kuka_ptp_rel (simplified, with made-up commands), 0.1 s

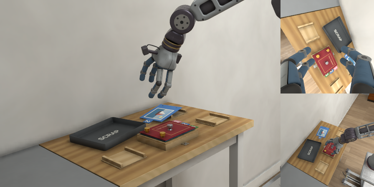R joints -27 -3 119 -12 35 56, 754 198 235, 49 12 -86, 82 -39 42, 80, tips 18 -51 147, 18 45 147, -18 45 147, -18 -45 147. Torso joints 374. Base. Camera -68 998 492, 72 -65 -24, -68 -73 -6

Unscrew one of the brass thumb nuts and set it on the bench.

PTP_REL {A1 1.34, A2 2.57, A3 -0.97, A4 1.68, A5 2.49, A6 -6.94}
GRIP(62.5)
SET_thumb({thumb_x 0.0, thumb_y 2.5, thumb_z 0.0})
SET_index({index_x 0.0, index_y -3.3, index_z 0.0})
SET_middle({middle_x 0.0, middle_y -3.3, middle_z 0.0})
SET_ring({ring_x 0.0, ring_y 3.3, ring_z 0.0})
